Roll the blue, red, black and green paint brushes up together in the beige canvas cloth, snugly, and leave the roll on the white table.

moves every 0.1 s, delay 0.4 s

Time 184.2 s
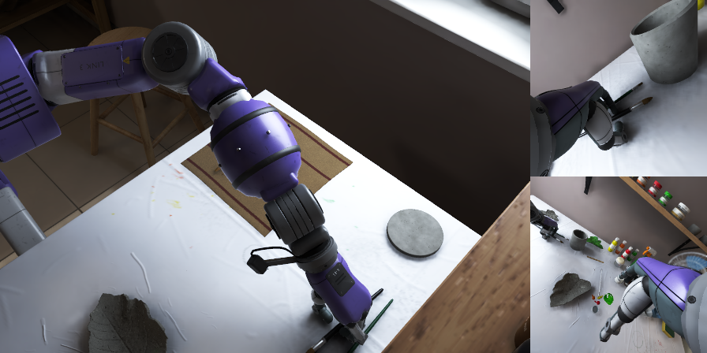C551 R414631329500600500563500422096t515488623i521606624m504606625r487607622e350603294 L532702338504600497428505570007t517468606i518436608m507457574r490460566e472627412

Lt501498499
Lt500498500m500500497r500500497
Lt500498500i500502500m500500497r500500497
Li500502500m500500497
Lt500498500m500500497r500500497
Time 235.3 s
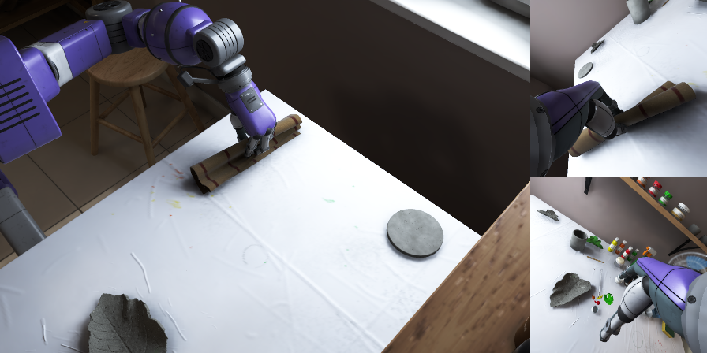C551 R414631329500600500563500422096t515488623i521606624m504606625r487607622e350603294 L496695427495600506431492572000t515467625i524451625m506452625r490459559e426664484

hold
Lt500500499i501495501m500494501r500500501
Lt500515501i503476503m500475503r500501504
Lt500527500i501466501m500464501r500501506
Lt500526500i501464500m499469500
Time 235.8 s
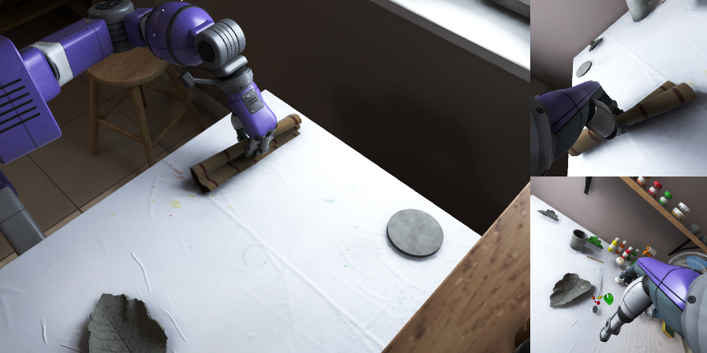C551 R414631329500600500563500422096t515488623i521606624m504606625r487607622e350603294 L496695427494600507431491572000t515467625i524451625m507452625r490459559e426664484

Lt500517499i497470494m499470497r500500503
Li497478493m499478497
Li497485494m499484497r500500501
Li499497499
Li501506503
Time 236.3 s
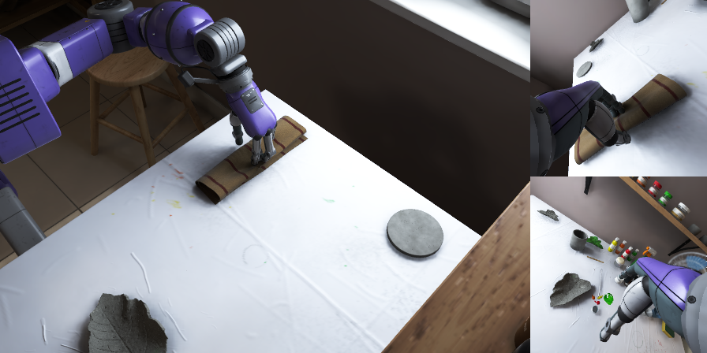C551 R414631329500600500563500422096t515488623i521606624m504606625r487607622e350603294 L496695427495600507431491572051t515489625i525423628m507423626r490460564e426664484

Li502509504m500501501
Lm501503501
L499499501i501504501m501505502
L499498501i500503501m501506502
L499498501m500506501
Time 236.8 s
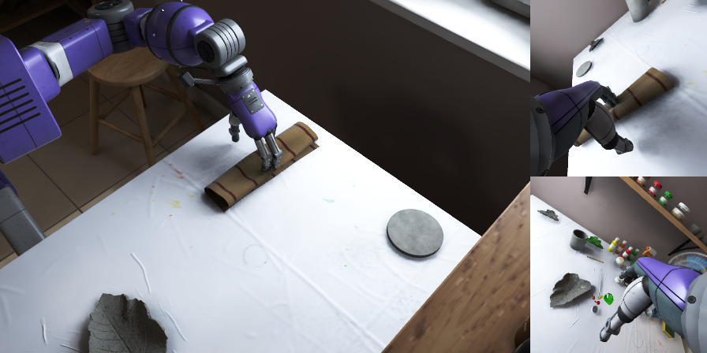C551 R414631329500600500563500422096t515488623i521606624m504606625r487607622e350603294 L496695427495600507431491572078t515496624i522404623m505401622r490460566e426664484

L499498501i500501500m500505501
L498498502i500500499
L498497502499500500500
L499495501498500499500i500499500m500501500
L499491501497500497500
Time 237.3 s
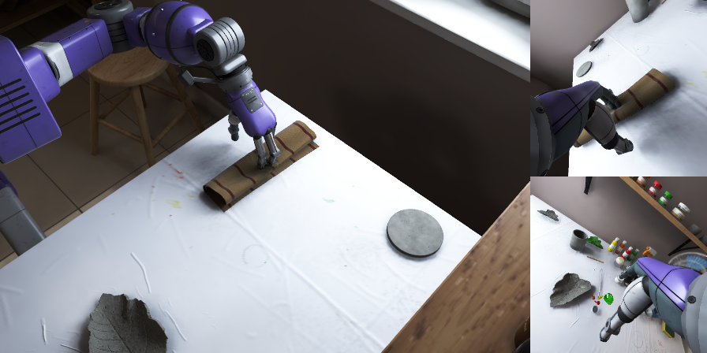C551 R414631329500600500563500422096t515488623i521606624m504606625r487607622e350603294 L496695427494600507431491572071t515496624i524411626m506407625r490460566e426664484

L498487502497500496500
L498483502497500497500
L498481502497500498500
L498472503
L497462503e509490499
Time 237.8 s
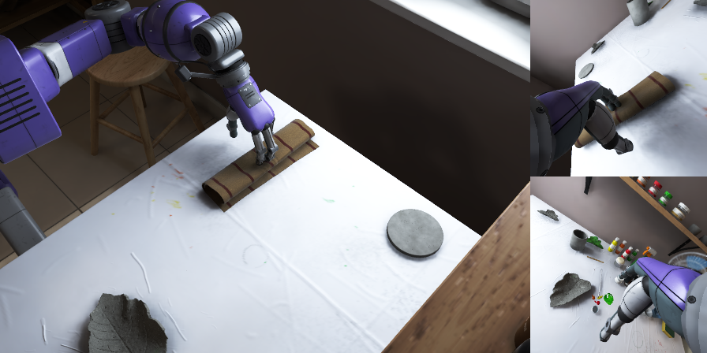C551 R414631329500600500563500422096t515488623i521606624m504606625r487607622e350603294 L495692428496600505431494572070t515496624i524411625m506410625r490460566e424665485

L496456503e513486498
L496456503500500500500e514487497
L497465503e512489497
L498475502
L499487501
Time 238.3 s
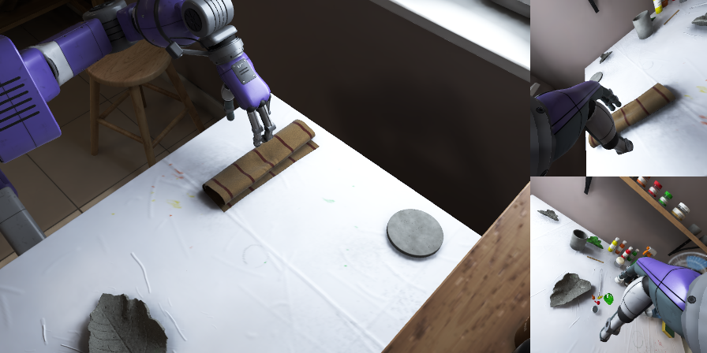C551 R414631329500600500563500422096t515488623i521606624m504606625r487607622e350603294 L494679429500600501431500572070t515496624i524411625m506411625r490460566e425664485

hold
hold
hold
hold
hold
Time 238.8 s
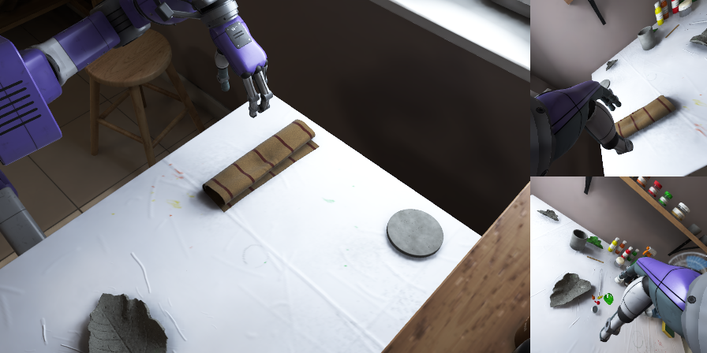C551 R414631329500600500563500422096t515488623i521606624m504606625r487607622e350604294 L493663430500600501431500572070t515496624i524411625m506411625r490460566e430659483

hold
hold
hold
hold
hold
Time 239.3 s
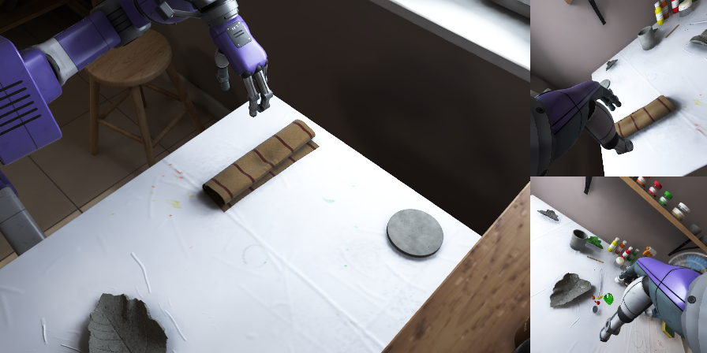C551 R414631329500600500563500422096t515488623i521606624m504606625r487607622e350604294 L493663430500600501431500572070t515496624i524411625m506411625r490460566e430659483

hold
hold
hold
hold
hold
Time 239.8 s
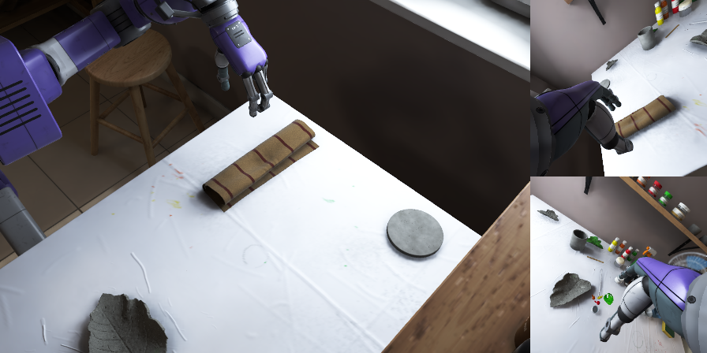C551 R414631329500600500563500422096t515488623i521606624m504606625r487607622e350604294 L493663430500600501431500572070t515496624i524411625m506411625r490460566e430659483

done
